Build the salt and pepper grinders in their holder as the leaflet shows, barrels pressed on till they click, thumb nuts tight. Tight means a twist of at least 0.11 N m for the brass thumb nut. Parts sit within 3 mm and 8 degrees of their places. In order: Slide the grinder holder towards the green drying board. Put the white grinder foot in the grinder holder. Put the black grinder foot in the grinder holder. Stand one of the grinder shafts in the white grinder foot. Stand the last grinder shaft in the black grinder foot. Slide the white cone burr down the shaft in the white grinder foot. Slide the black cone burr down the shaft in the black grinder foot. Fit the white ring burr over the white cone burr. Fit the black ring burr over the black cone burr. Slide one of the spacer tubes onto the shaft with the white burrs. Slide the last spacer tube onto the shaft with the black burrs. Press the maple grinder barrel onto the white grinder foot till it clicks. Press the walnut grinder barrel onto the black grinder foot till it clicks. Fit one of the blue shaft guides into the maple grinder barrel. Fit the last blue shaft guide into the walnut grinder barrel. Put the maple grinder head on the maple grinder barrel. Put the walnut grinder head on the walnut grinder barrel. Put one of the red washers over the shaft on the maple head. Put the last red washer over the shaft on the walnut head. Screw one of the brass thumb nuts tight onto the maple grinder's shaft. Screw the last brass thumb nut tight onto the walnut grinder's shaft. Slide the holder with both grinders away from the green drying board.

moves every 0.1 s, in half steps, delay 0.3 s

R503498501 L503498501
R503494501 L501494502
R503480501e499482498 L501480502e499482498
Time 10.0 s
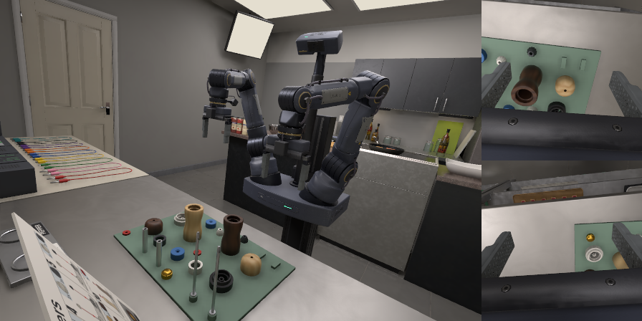C513 R479542486500600500577500437110e503476560 L537554412500600500577500437110e603480451

R501462502e499464498 L501462502e500464500
R501448502e499454498 L503448501e500452500
R501448502e499456498 L503448501e498454501
R503454501e499456498 L503452501e500456500
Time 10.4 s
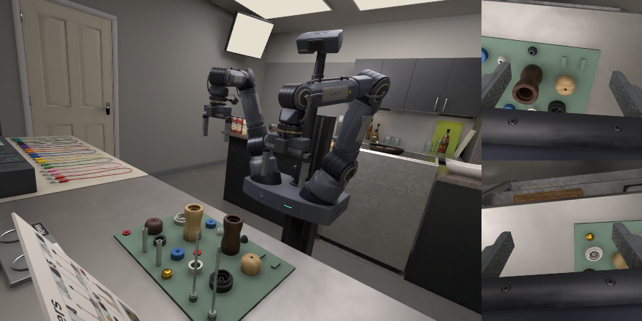C513 R479537486500600500577500437110e503473560 L537549412500600500577500437110e603476451

R503466501e497458499 L501466502e497458497
Re497474499 L501484502e497476497
hold
R501500502
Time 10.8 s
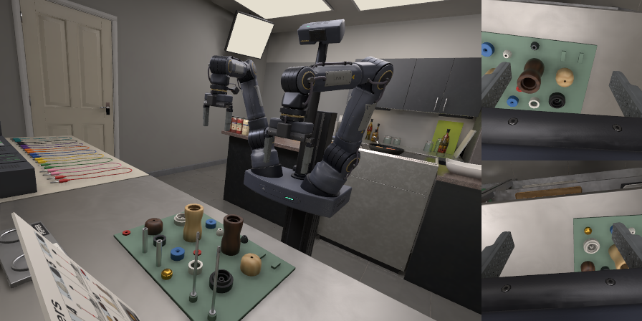C513 R480529486500600500577500437110e503464560 L537541412500600500577500437110e603467451

hold
hold
hold
B500499504
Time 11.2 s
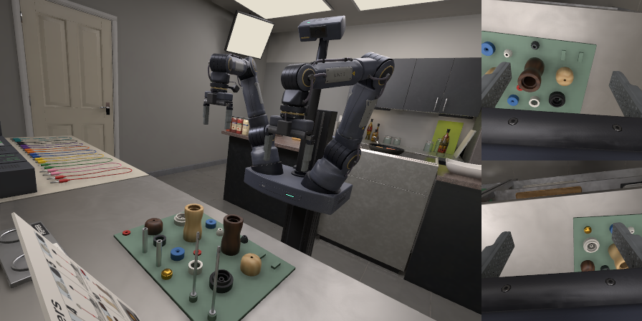C513 R479528486500600500577500437110e503463560 L537541412500600500577500437110e603466451

B499496510
B498492518
B497489525
B497487533
B497484539
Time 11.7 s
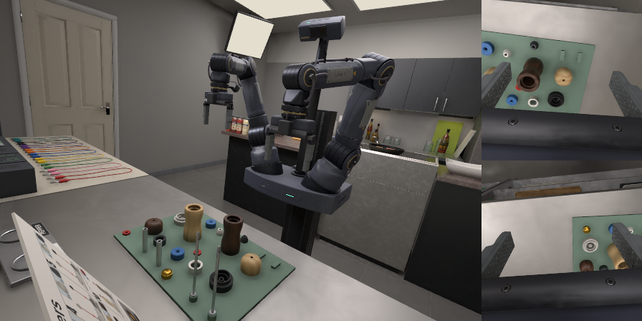C513 R480528484500600500579500439110e501463560 L539541412500600500579500439110e604466453

B497481547
B496478553
B495476558
B495473564
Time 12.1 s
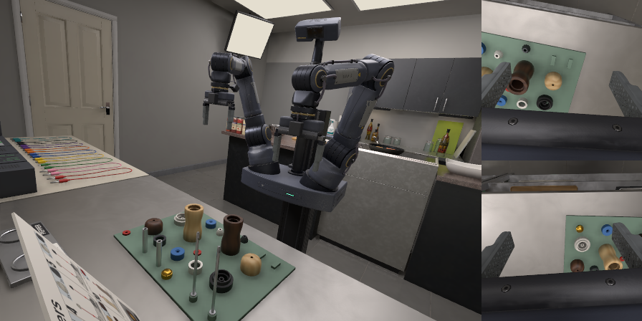C513 R481528479500600500584500446110e495463556 L547541413500600500584500446110e609466461

B495471569
B495470573
B494468577
B494466583
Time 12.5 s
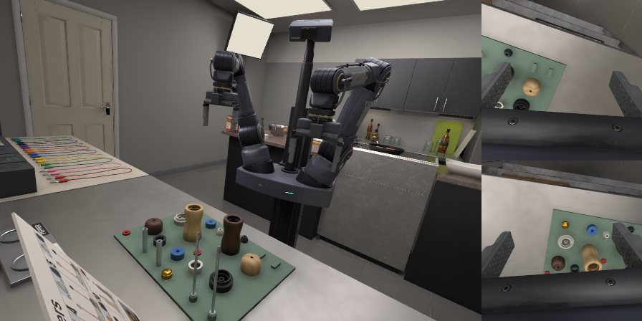C513 R485528470500600500593500464110e484463548 L563541418500600500593500464110e614466475

B494464585
B494464586
B494463588
B494464587
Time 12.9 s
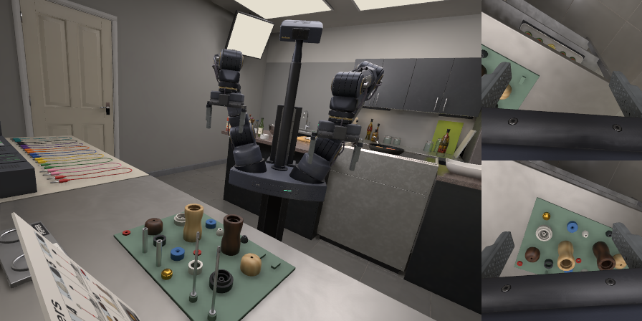C513 R492528460500600500599500486110e474463535 L580541427500600500599500486110e616466494

B494463590
B494464588
B495464587
B495465584
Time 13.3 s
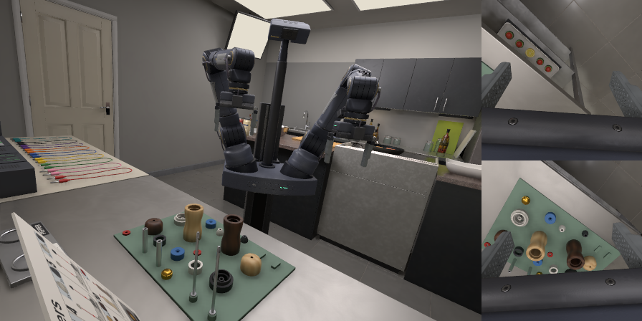C513 R503528451500600500599500512110e466463519 L596541441500600500599500512110e614466515

B494466582
B494466581
B494468577
B495471571
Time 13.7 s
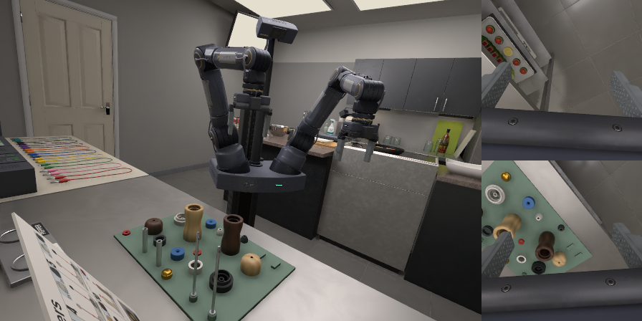C513 R513528445500600500594500533110e462463502 L606541455500600500594500533110e607466534

B495472567
B496474562
B496476557
B496480549
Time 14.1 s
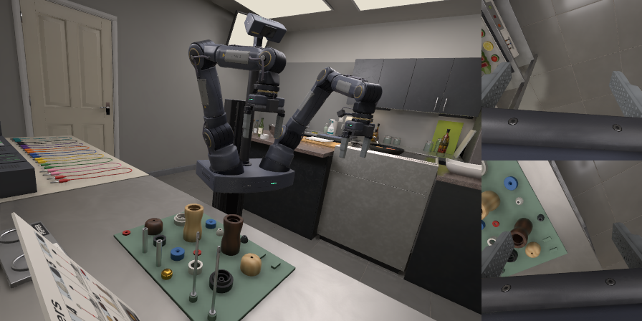C513 R524528442500600500585500552110e462463487 L613541472500600500585500552110e597466549

B496482544
B497485537
B497488530
B498491522
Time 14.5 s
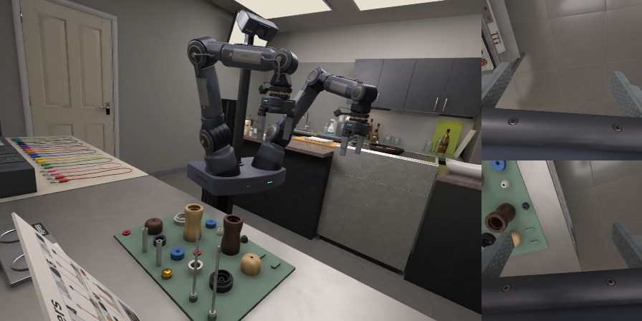C513 R533528441500600500576500565110e464463477 L616541485500600500576500565110e588466558

B499494515
hold
hold
hold
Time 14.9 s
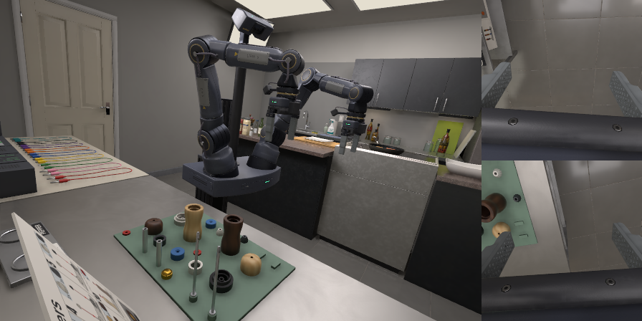C513 R537528442500600500570500571110e466463472 L616541492500600500570500571110e584466562

hold
hold
R487504488498504501500
R473510471497508499500
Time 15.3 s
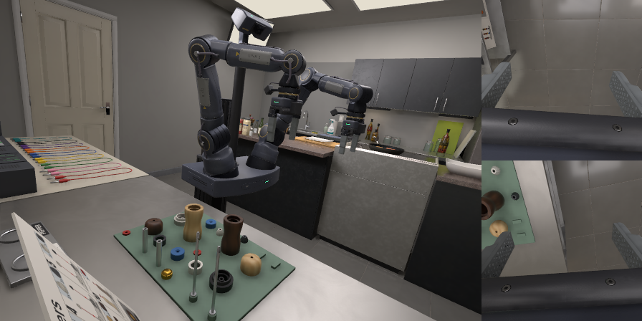C513 R538528442500600500570500571110e466463472 L616541492500600500570500571110e584466562

R454520448496514499500
R437526431496518499500
R430528421494520500500
R425530418494522500500
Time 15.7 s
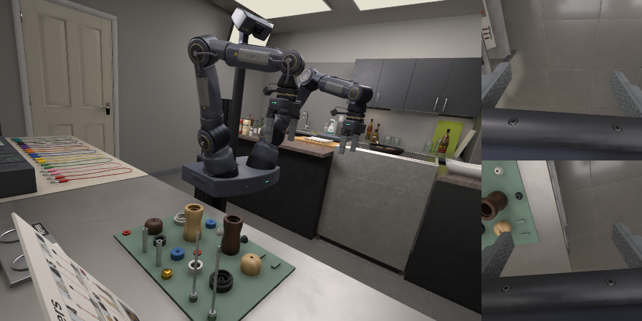C513 R534530438500600499573501569110e464463473 L616541492500600500570500571110e584466562

R424532423494522500500
R420532429493522498500
R415532433491520499500
R410534436492520501500
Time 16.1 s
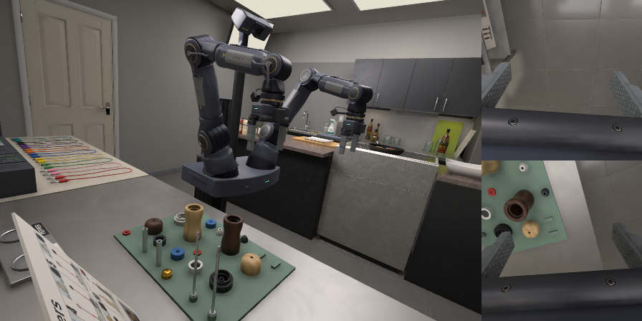C513 R520536421500600495582503557110e461463474 L616541492500600500570500571110e584466562

R407536442494520500500
R405536447494520500500
R403534454492524501500
R402534463490530501500
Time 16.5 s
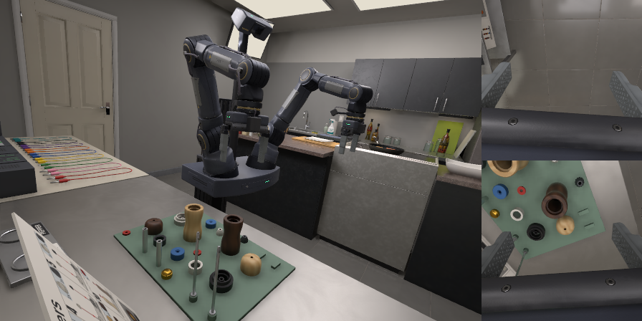C513 R500544405499600490590505543110e460463474 L616541492500600500570500571110e584466562

R397536466489534500500
R394536472489534500500
R393536479489532500500
R391536486491530499500
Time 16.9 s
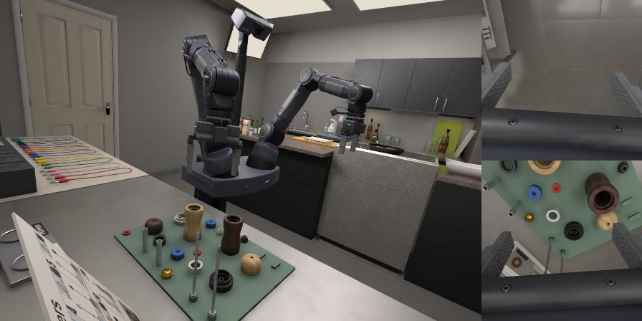C513 R483551397497599486596507526110e459463473 L616541492500600500570500571110e584466562

R392536489492528501500
R390536490492526501500
R393534491492524501500
R389534491492526501500
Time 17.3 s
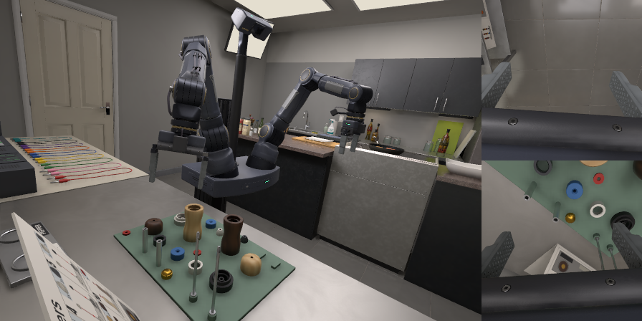C513 R461559392494598480600507504110e459464472 L616541492500600500570500571110e584466562

R391534492492526501500
R391536492491526499500
R391536492491526499500
R389534491492526501500
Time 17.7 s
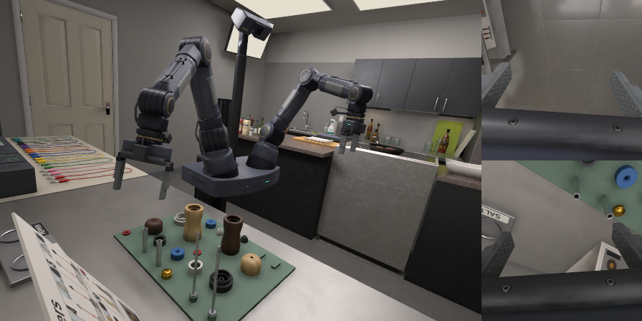C513 R439567389490597477599507485110e458467466 L616541492500600500570500571110e584466562

R393534491492526501500
R389536492492528501500
R394534493492526501500
R393534491492526501500
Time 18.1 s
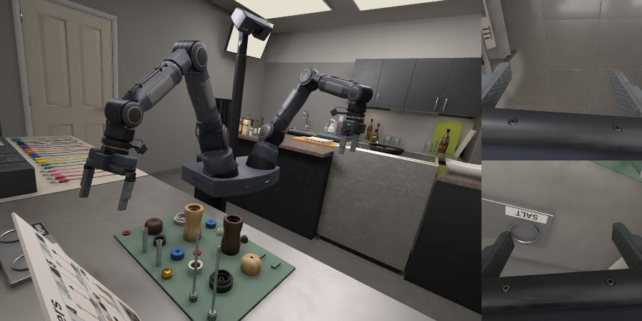C513 R413575387485595473593504465110e454473456 L616541492500600500570500571110e584466562

R393534491490526501500
R400532493492524501500
R422524496494518500500
R448516497494512500500
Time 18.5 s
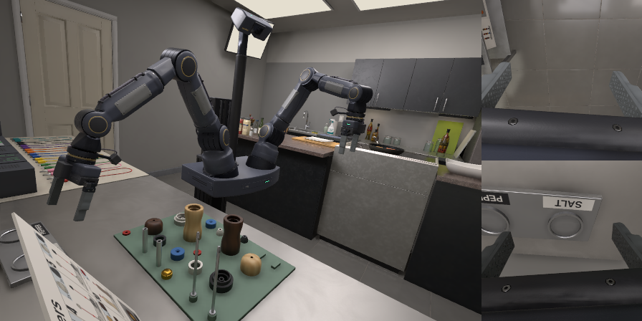C513 R394582384481594472586502449110e446483448 L616541492500600500570500571110e584466562

R475506500496506501500
hold
hold
hold
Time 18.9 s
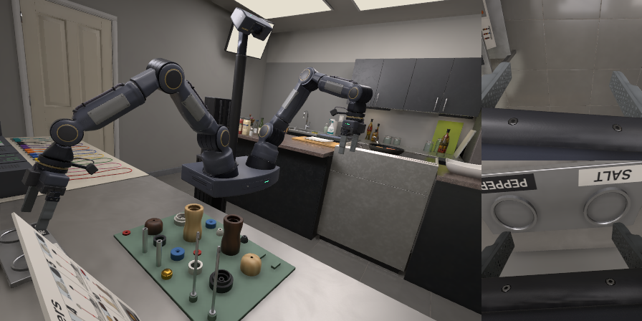C513 R379587383477593470579500439110e440489444 L616541492500600500570500571110e584466562

hold
hold
R501496502
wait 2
R499496504
hold
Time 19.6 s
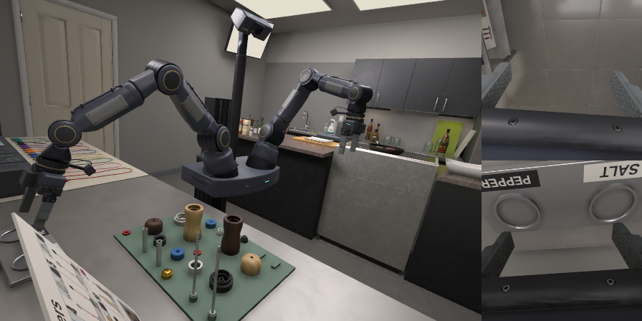C513 R379587383477593470579500439110e441489444 L616541492500600500570500571110e584466562

hold
R495506491
R484514480
R472528463
R463536449
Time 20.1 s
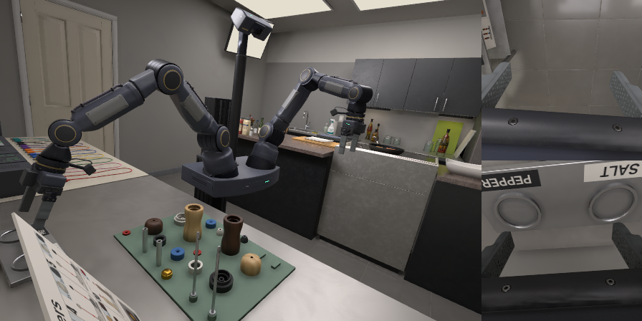C513 R378587383477593470579500439110e440490444 L616541492500600500570500571110e584466562

R458542443
R459542444
R470544462
R484544480
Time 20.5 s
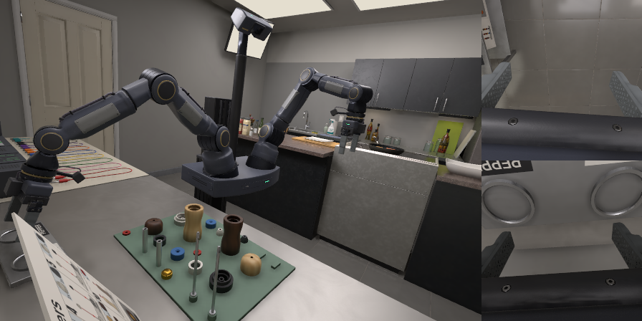C513 R371595372477593471579500439110e435503437 L616541492500600500570500571110e584466562

R494534496
R498524501
hold
hold
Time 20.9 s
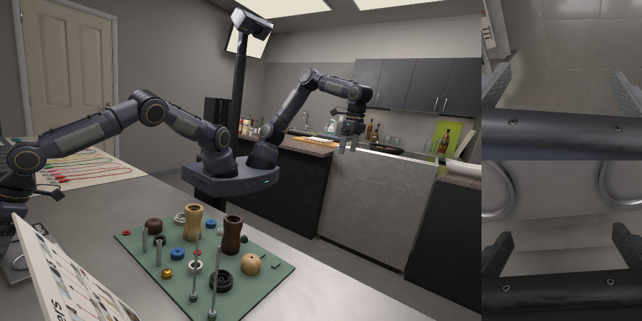C513 R367603367477593471579500439110e432516434 L616541492500600500570500571110e584466562

R499498503
hold
R501498502499500498500
hold
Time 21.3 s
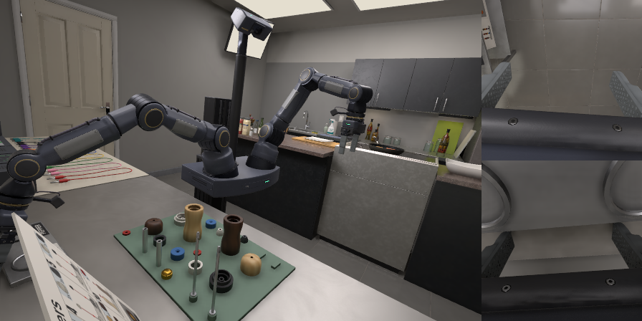C513 R367605367477593470579500439110e431517433 L616541492500600500570500571110e584466562

hold
R501498504
R503498508
R506498511501500502500
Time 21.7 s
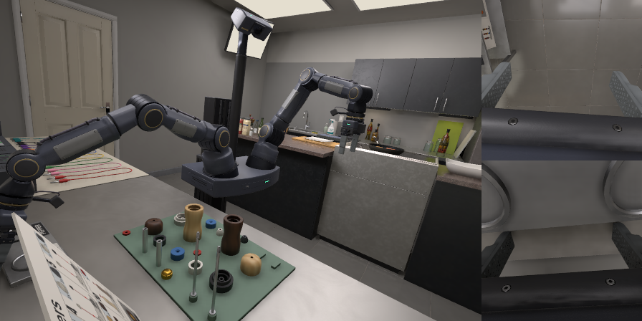C513 R367605366478593470579500439110e431517433 L616541492500600500570500571110e584466562

R507498513
R507498513
R510498516
R513500519
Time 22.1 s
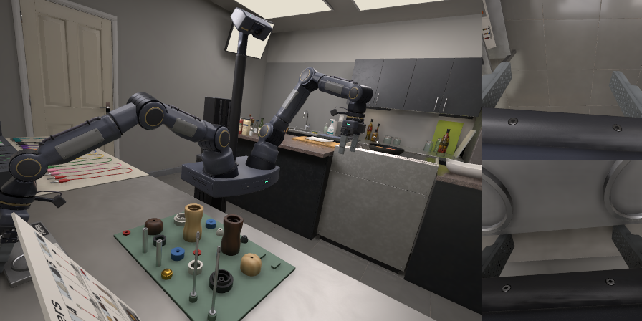C513 R368605367477593470579500439110e432515434 L616541492500600500570500571110e584466562

R514500523
R515502524
R514502523
hold
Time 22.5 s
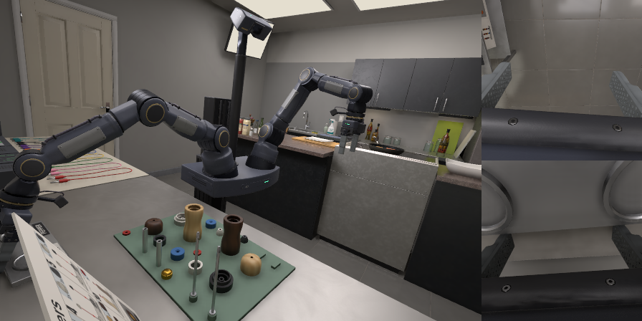C513 R368605368476592469579501439110e433512434 L616541492500600500570500571110e584466562

hold
hold
hold
R515506524
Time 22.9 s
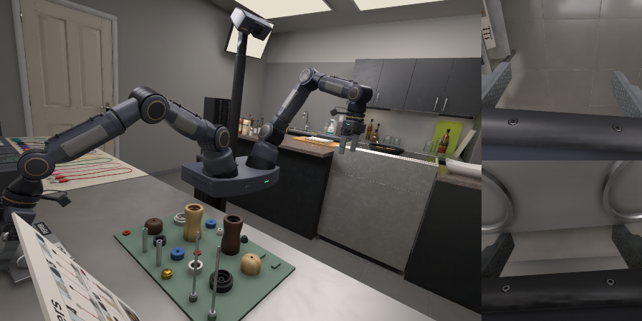C513 R369604369475592469579501439110e433511435 L616541492500600500570500571110e584466562

R523508534
R532508544
R538510552
R536510549
R532510544
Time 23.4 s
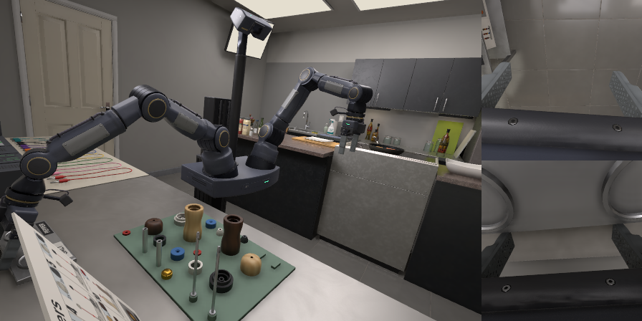C513 R370604371475591468580501439110e434507436 L616541492500600500570500571110e584466562

R532510544
R536508547
R536508549
R534508547
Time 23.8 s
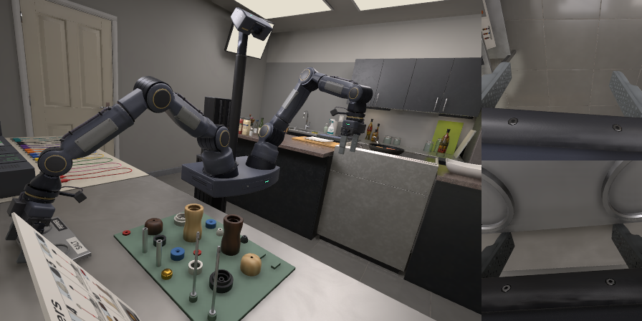C513 R376604378475592469579501439110e436501438 L616541492500600500570500571110e584466562

R532508542
R528508537
R516506522
R503504508
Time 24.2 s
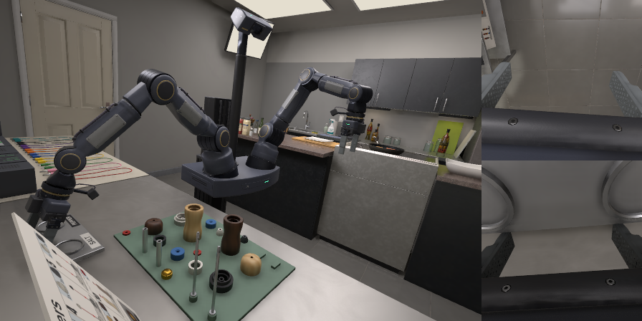C513 R381604384475592469579501439110e437495441 L616541492500600500570500571110e584466562

R499504503
R499504503501500497500
hold
hold
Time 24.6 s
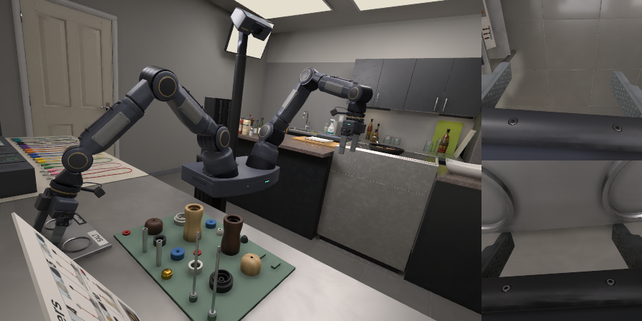C513 R382604386476592470579501439110e437495441 L616541492500600500570500571110e584466562

R499480504
R501460504
R503434503
R515426507500498500462
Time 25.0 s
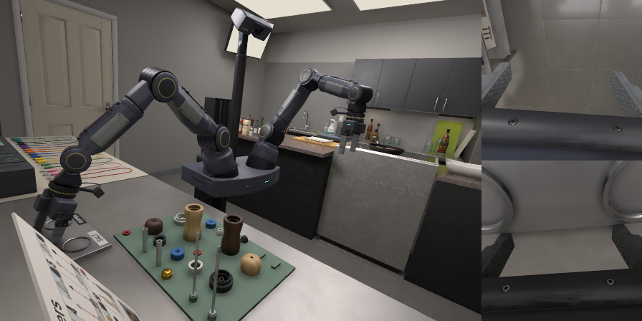C513 R382605386477593470579500439110e438495442 L616541492500600500570500571110e584466562

R543436525506494498500
R572452542511490494500
R591462553513488493500
R598462556513488493500
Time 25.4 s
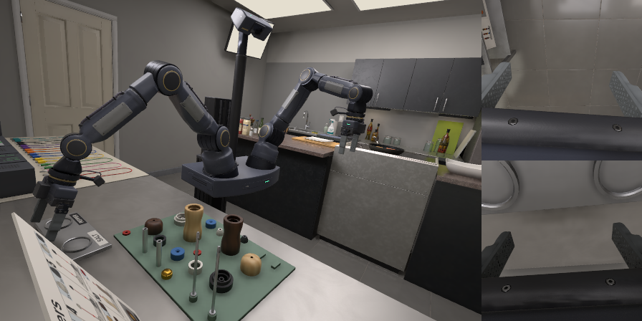C513 R386591388478593471580501440110e443486447 L616541492500600500570500571110e584466562

R604464559513488493500
R602464560514488491500
R602464560514486491500
R602462560514486491500
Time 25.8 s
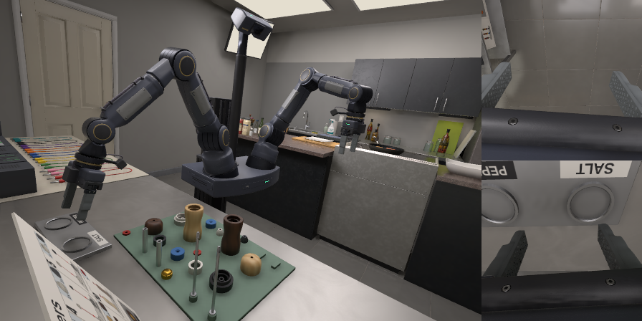C513 R403584398483596476585502447072e452473457 L616541492500600500570500571110e584466562

R602462560514488491500
R604462559516488490500
R601462558514486493500
R601462558514486493500
